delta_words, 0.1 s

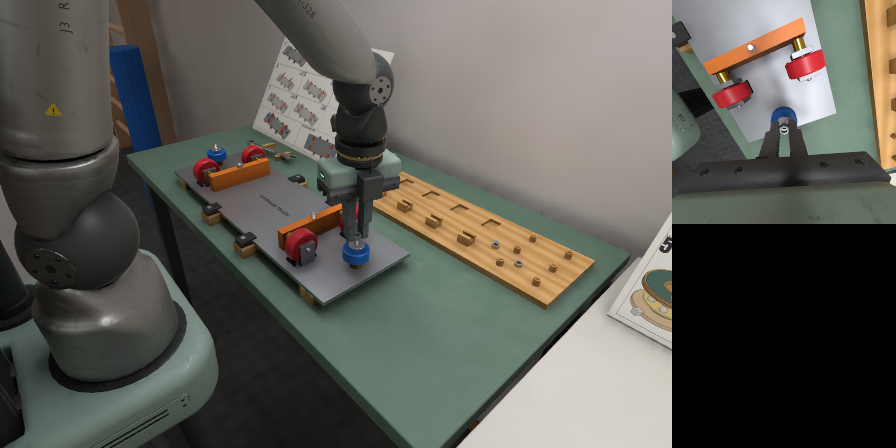R 35 357 526, 0 100 0, 92 0 40, 12. Base. Camera 423, 1 55 84, 100 -1 0

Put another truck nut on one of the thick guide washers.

R down 5 close 5
